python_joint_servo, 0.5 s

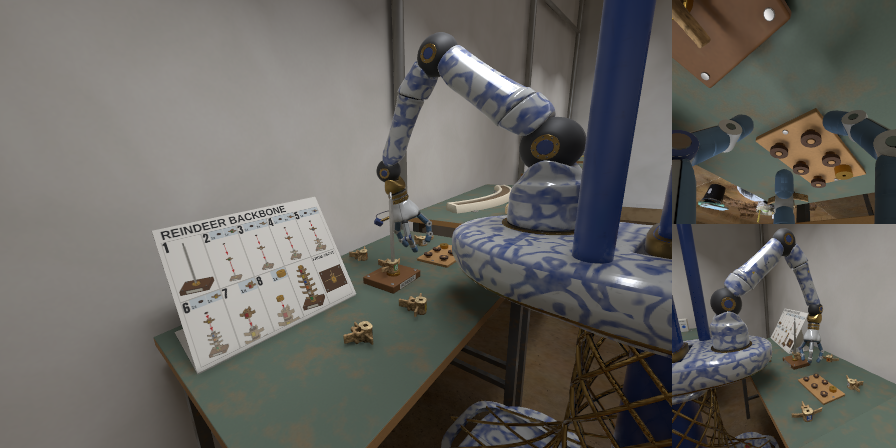R joints -7 41 -2 115 -16 40 81, 414 -12 838, -23 -22 -95, 50 -86 8, 65, tips 0 -38 147, 40 23 147, -33 19 147. Torso joints 569. Base. Camera -177 741 1168, 78 -57 -26, -61 -79 -8
arm.servo_j([-0.128, 0.723, -0.027, 2.004, -0.283, 0.693, 1.405])
arm.gripper.move(0.065)
arm.move_thumb(0.000, -0.038, 0.147)
arm.move_index(0.040, 0.023, 0.147)
arm.move_middle(-0.033, 0.019, 0.147)
torso.move(0.569)
base.move(0.000, 0.000, 0.000)

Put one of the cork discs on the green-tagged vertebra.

arm.servo_j([-0.415, 0.760, -0.335, 2.249, -0.472, 0.503, 1.780])
arm.gripper.move(0.061)
arm.move_index(0.033, 0.019, 0.147)
arm.move_middle(-0.033, 0.020, 0.147)
